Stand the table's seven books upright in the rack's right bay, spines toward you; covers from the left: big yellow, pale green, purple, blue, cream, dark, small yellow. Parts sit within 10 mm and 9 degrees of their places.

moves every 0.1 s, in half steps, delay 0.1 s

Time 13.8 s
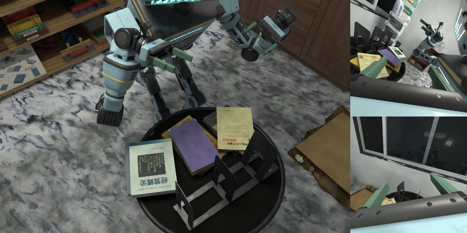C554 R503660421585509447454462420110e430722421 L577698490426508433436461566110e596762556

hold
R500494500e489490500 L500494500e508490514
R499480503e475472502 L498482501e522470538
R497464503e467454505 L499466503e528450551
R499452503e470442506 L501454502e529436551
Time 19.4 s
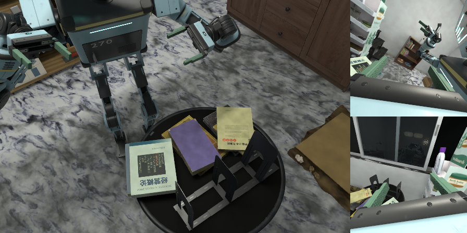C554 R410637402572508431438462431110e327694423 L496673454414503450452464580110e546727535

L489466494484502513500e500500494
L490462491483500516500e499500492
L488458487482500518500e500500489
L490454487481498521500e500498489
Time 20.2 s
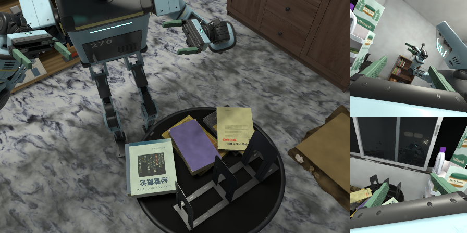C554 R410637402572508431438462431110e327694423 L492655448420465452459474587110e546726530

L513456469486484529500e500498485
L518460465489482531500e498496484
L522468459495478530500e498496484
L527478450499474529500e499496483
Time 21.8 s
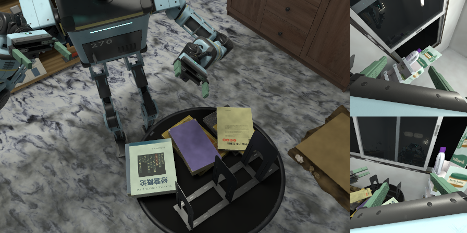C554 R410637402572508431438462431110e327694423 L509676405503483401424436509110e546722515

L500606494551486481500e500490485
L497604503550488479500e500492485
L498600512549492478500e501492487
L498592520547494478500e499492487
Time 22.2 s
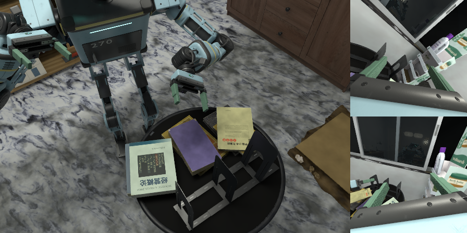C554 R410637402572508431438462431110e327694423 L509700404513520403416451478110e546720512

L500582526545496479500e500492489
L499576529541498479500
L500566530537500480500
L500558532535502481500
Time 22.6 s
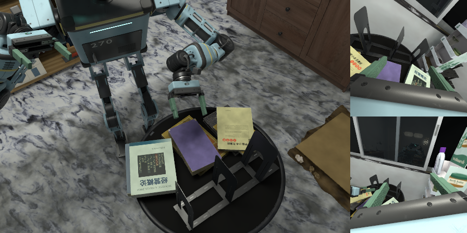C554 R410637402572508431438462431110e327694423 L508718410521547414410474464110e546718510

L501548530530502483500
L502538527527502487500
L504530524523502488500
L503522518516500491500
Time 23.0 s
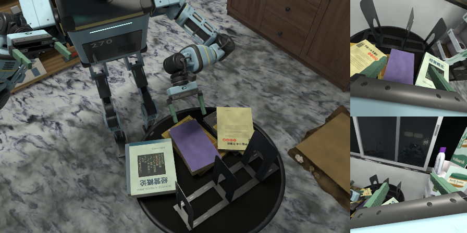C554 R410637402572508431438462431110e327694423 L509727416526563426408494462110e546717508

L501516513511500495500
L499510507507500497500
hold
L500500500
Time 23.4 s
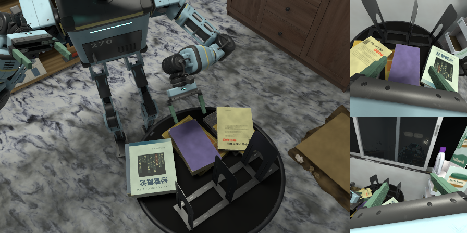C554 R410637402572508431438462431110e327694423 L509731419528567431407500462110e546717508

hold
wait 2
R504504500500498500500
R515510500502494499500
R527516502504490500500e504506498
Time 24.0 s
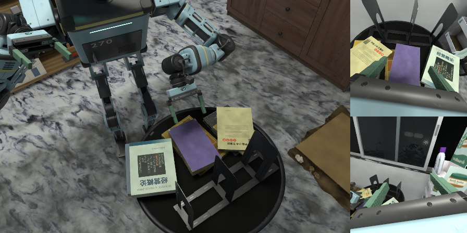C554 R411638402573509432439462430110e328695423 L509730419528567431408500462110e546717508

R536522504506486500500e503506501
R546528507508482499500e503514501
R555538508510478498500e510518503
R563546511514474497500e512524502
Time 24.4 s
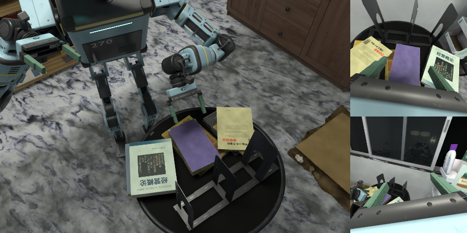C554 R420643404580512442448467421110e329698424 L509730419528567431408500462110e546717507

R568550518517472493500e512526504
R573556524518468492500e511528506
R575560530521468489500e512530508
R576564533525468488500e515534509
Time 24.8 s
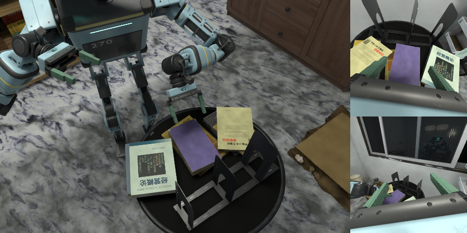C554 R435655408592514463466480408110e332704425 L509730419528567431408500462110e546717507

R574566537529466486500e515538511
R571568542534468482500e514540514
R568570545537470480500e515542515
R562570546540472477500e514542518
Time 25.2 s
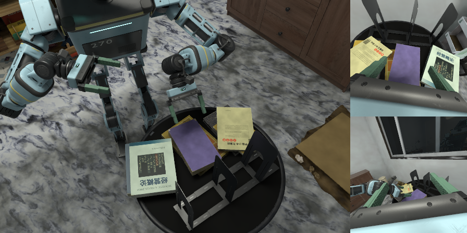C554 R452670418599508490489506401110e336713427 L509731419528567431408500462110e546717507

R557572544542478476500e514544523
R552574543547482477500e514544524
R545574542548486476500e513542527
R538576539549492478500e512544530
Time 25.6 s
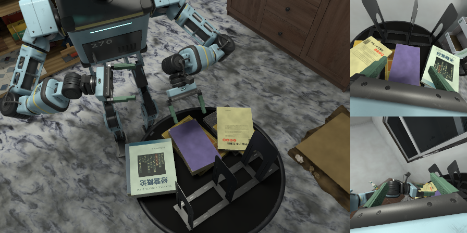C554 R464686428599491506509540409110e339723433 L509730419528567431408500462110e546717507

R532580535550496479500e513544531
R526586532550500479500e512542534
R520590528549506482500e511540537
R513594531550510486500e510540539
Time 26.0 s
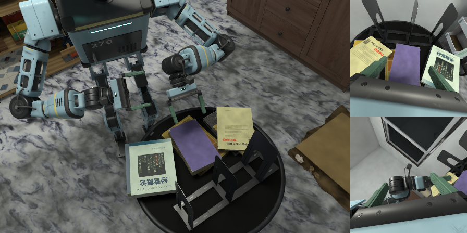C554 R471704436596474501519569430110e341732440 L509730419528567431408500462110e546717507

R508598529548514491500e508536540
R501606530545516494500e508536540
R495604535542518496500e507532538
R489602537539520501500e505530539
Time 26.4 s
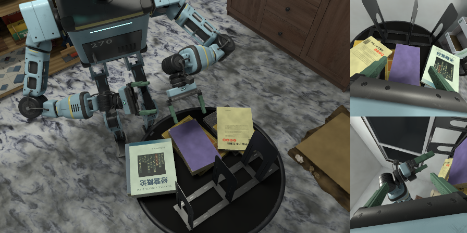C554 R472725443594471481519589458110e343739449 L509731419528567431408500462110e546717507

R484596539536520503500e504526537
R478596541532518504500e504524535
R476586542526518506500e503520533
R476580542523516508500e503518533
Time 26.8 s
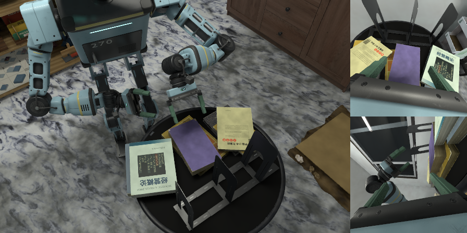C554 R468746452590481461512597480110e344745457 L509731419528567431408500462110e546717507

R476572540521514509500e503514529
R474560537518514508500e502512525
R477550533514512507500e502510521
R480542530512510508500e501508517
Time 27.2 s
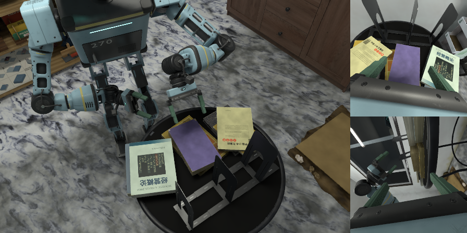C554 R462761460586493449505600494110e344748462 L509730419528567431408500462110e546717507

R483532522509508507500e501506513
R487522516506504504500e499504509
R493512509503502501500e500502506
R497504503
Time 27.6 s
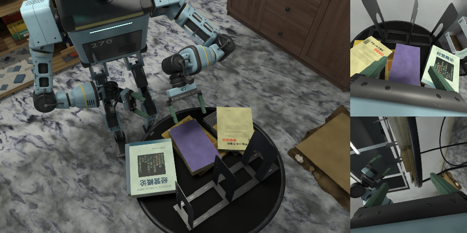C554 R459767465583500445500600500110e344748465 L509731419528567431408500462110e546717507

hold
hold
hold
L503514492506498504460
L508532484513494505460
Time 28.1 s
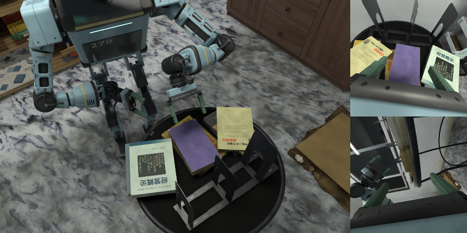C554 R459767465583500445500600500110e344748465 L509731419528567432408500462110e546717507

L510548472519492509460
L510560468522490512467
L512566465525488514500
L513566464527488513500
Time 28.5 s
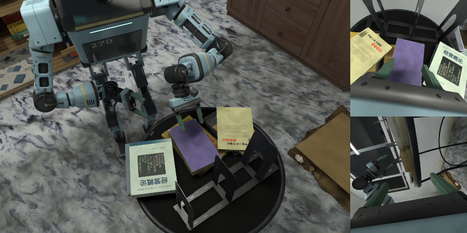C554 R459767465583500445500600500110e344748465 L511743412527579445411499455060e541719501

L512560465525488514500
L509554470522488512500
L508546482514494507500
L505538491505498502500
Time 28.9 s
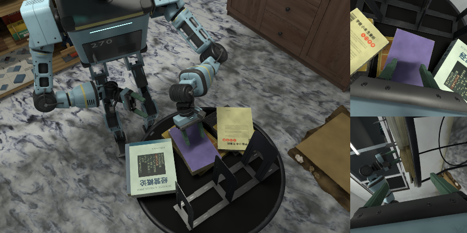C554 R459767465583500445500600500110e344748465 L514756405522590462415499448060e535720494

L501536497503498501500
L499530503
L492522523
L484522545e507524534
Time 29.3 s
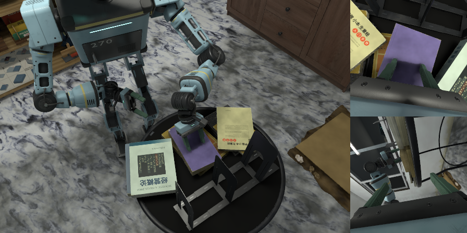C554 R459767465583500445500600500110e344748465 L514760406523590463415500447060e534721495

L477524566
L477524575
L478524574
R506500498501500502460 L476524573
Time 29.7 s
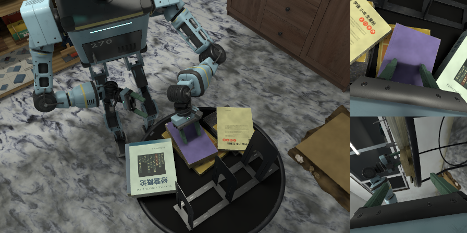C554 R459767465583500445500600500110e344749465 L510760417523589462415499447060e538725503

R523498493501496502460 L477524575
R541492485500492500460 L477524575
R547492483500492500500 L479524565
R541494485500492500500 L483524554
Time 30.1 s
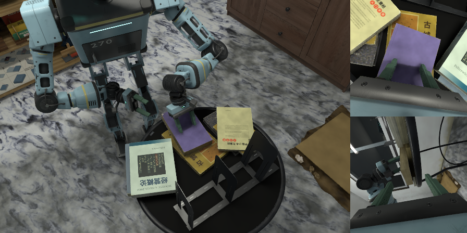C554 R465766463585500448500600500070e349749462 L505760430523589462415499447060e540727511

R527496491 L487524538
R513498495501498502500 L493524525
hold
hold
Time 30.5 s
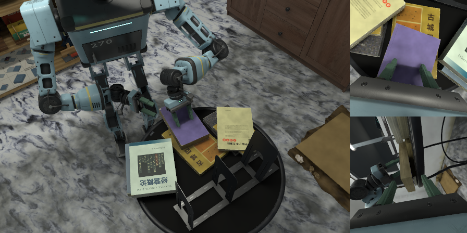C554 R470766461587501451499600500066e351748461 L503760435523589462415499447060e541727513

hold
R518496492500500500476 L497500514
R537490485e532498489 L498478516504500505506
R545490479e540498486 L511450517495500509500
